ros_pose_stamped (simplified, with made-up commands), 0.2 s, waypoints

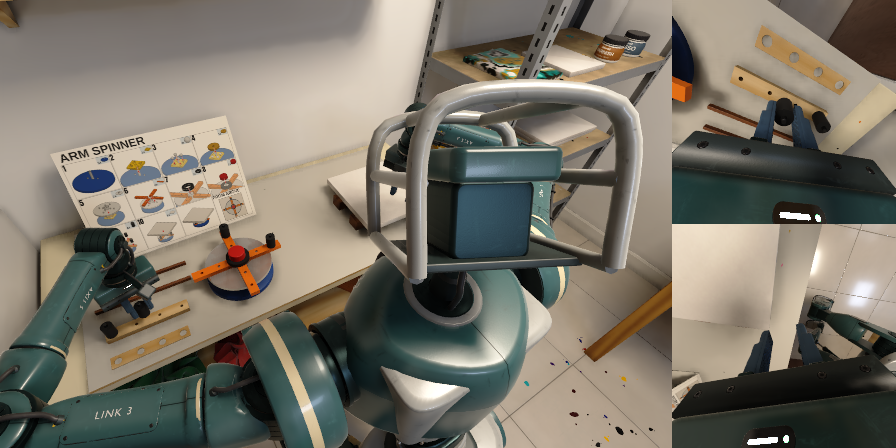R 390 -257 189, -1 0 -100, -92 -38 1, 34. L 432 405 79, 0 0 -100, -27 96 0, 23. Base. Camera -115 267 771, 59 -38 -71, -50 -87 5
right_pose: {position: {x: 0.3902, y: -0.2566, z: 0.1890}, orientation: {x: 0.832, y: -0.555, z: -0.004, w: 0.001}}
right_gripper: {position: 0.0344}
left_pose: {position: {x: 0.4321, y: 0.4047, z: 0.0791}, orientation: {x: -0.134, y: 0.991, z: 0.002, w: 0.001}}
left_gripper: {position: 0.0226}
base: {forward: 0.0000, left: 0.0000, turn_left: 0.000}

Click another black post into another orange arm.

right_pose: {position: {x: 0.3902, y: -0.2566, z: 0.1889}, orientation: {x: 0.832, y: -0.555, z: -0.004, w: 0.001}}
left_pose: {position: {x: 0.4224, y: 0.3565, z: 0.0911}, orientation: {x: -0.134, y: 0.991, z: 0.001, w: 0.000}}
left_gripper: {position: 0.0146}
